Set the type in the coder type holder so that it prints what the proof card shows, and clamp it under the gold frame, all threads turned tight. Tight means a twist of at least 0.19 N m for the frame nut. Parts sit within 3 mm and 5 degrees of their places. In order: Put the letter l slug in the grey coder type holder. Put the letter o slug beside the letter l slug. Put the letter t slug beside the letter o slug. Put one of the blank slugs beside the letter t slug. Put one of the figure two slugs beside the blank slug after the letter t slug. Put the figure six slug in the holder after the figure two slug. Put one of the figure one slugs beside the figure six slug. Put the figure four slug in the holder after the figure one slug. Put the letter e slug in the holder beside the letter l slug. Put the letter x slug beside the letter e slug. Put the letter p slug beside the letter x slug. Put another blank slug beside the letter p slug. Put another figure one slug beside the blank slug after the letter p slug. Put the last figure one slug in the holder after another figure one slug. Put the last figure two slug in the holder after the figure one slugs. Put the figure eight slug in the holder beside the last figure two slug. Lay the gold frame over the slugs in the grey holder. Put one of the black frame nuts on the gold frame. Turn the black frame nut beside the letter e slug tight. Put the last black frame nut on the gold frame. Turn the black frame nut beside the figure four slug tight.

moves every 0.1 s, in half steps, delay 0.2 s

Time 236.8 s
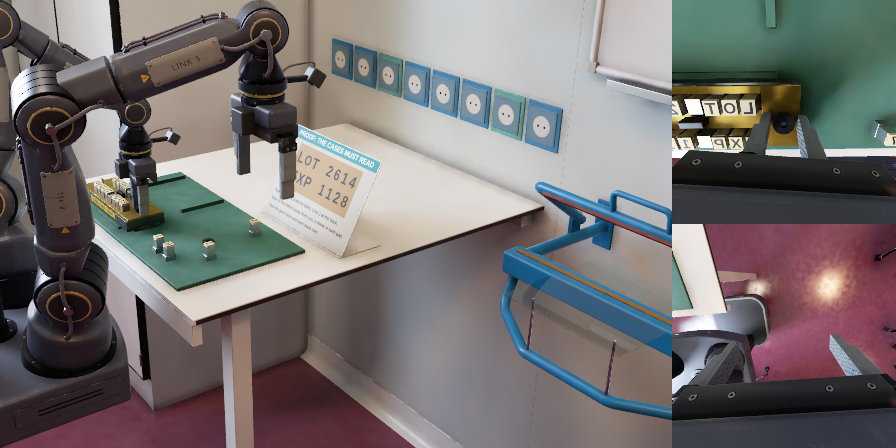C524 R473625559500600500561500421110e401591542 L393697695500600500570500429032e334591673

L498498500500378500500
L498498500500376500500
L498500500500378500500
L498500500500380500500
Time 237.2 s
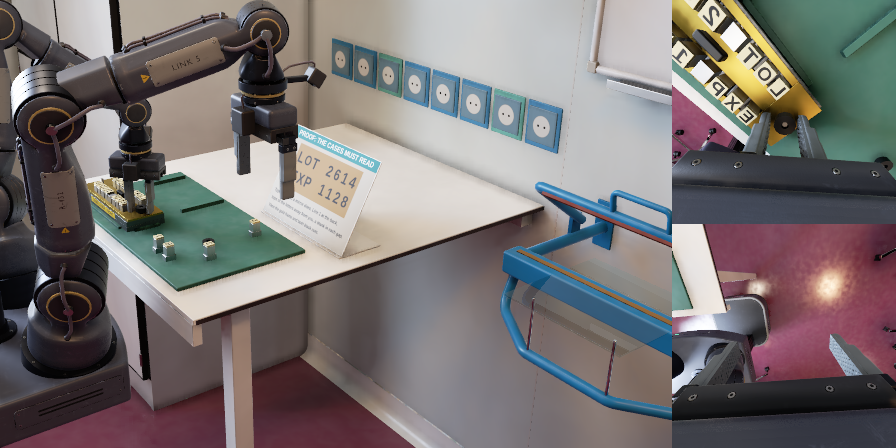C524 R473625559500600500561500421110e401591542 L393697695500600500600500508032e336590670

L498498500500378500500
L498498500500380500500
L498500500500378500500
L498500498500388500483
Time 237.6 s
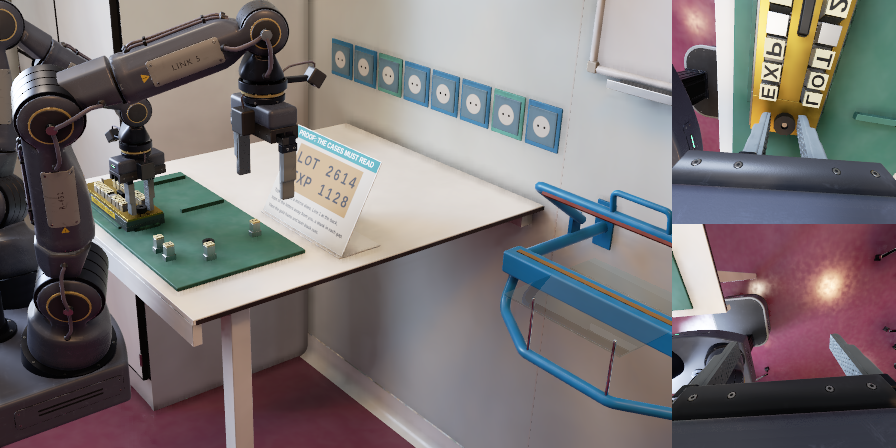C524 R473625559500600500561500421110e401591542 L393697695500600500567500574032e337590668

L498500498502430500500
L498498500
L498498502500496500500
hold
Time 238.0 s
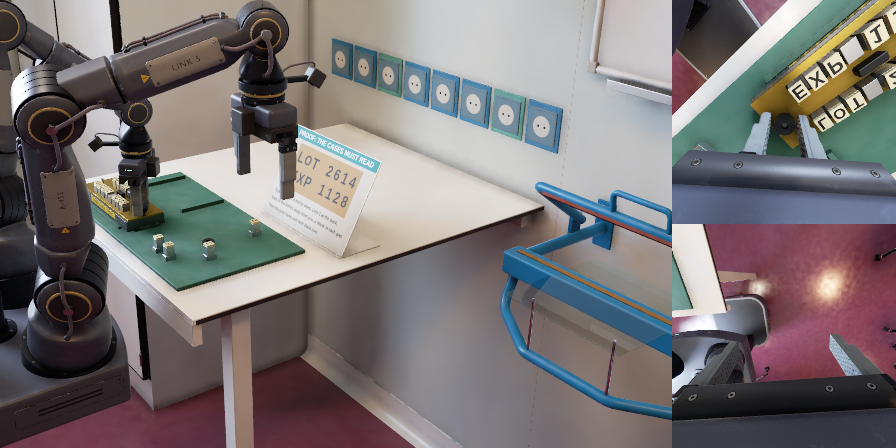C524 R473626559500600500561500421110e401591542 L393697695500600500510500600026e339589665

hold
L498498500500512500500
L498498500500554500500
L498500498500596500500
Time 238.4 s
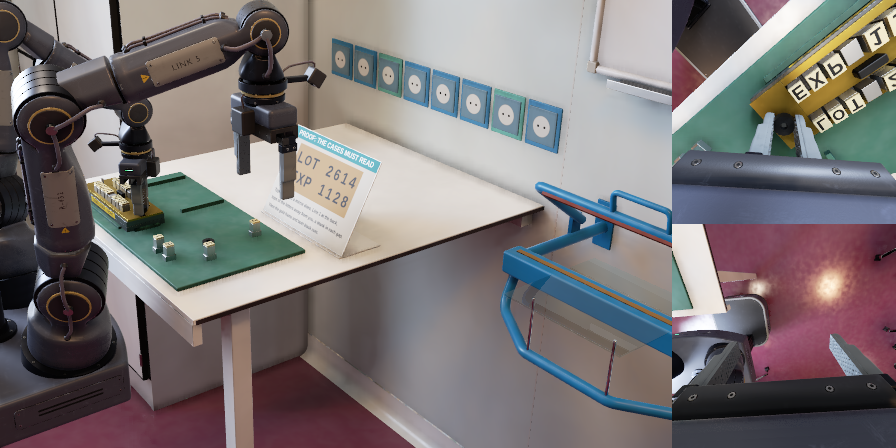C524 R473625559500600500561500421110e401591542 L393697695500600500510500600023e339589665

L498500498500616500500
L498500498500620500500
L498500498500622500500
L496500497500620500500
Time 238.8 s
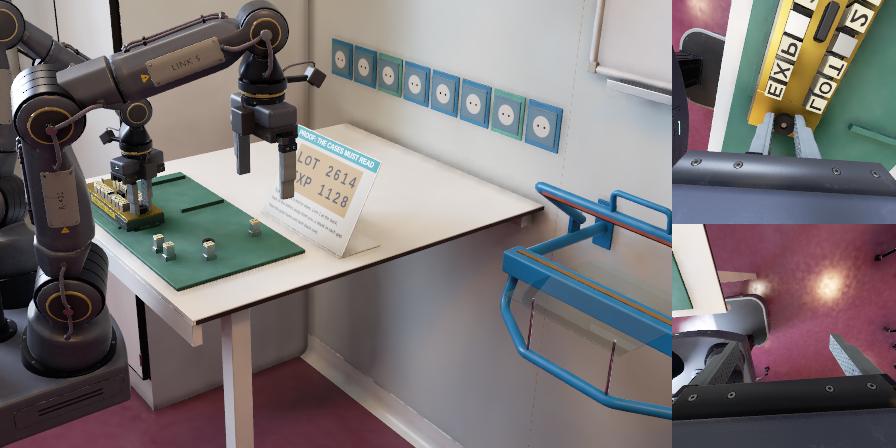C524 R473625559500600500561500421110e401591542 L393697695500600500577500563023e337590669

L496500497498622500500
L496500497498622500500
L496500497500620500500
L496500497500622500500
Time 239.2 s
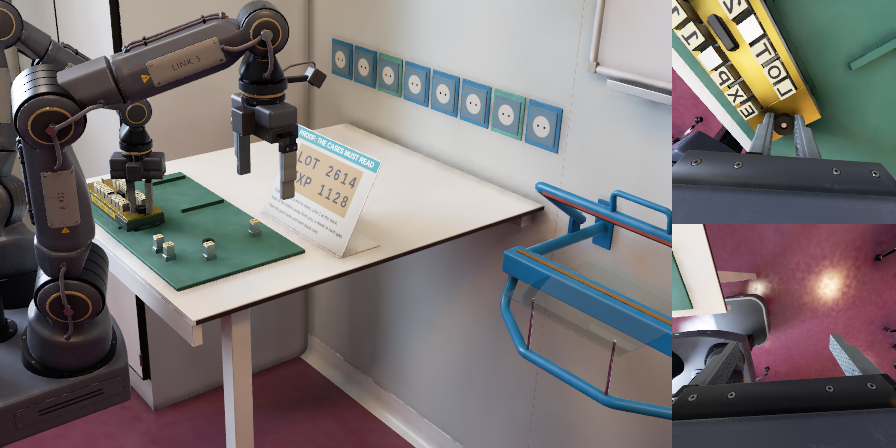C524 R473626559500600500561500421110e401591542 L393697695500600500598500483023e335591671

L496500497500620500500
L496500497500618500500
L496500497500620500500
L496500497500618500500
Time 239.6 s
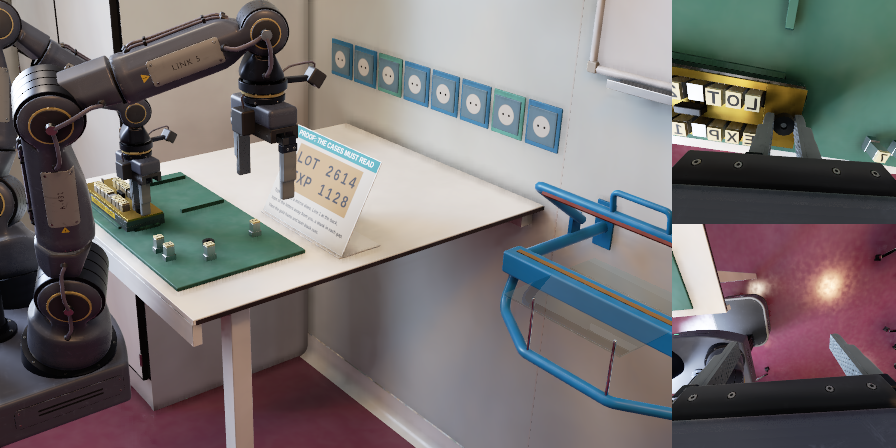C524 R473625559500600500561500421110e401591542 L393697695500600500549500413023e334591674

L496500499500620500500
L496500499500622502500
L496500499500622502500e500500502
L496500499500622502500
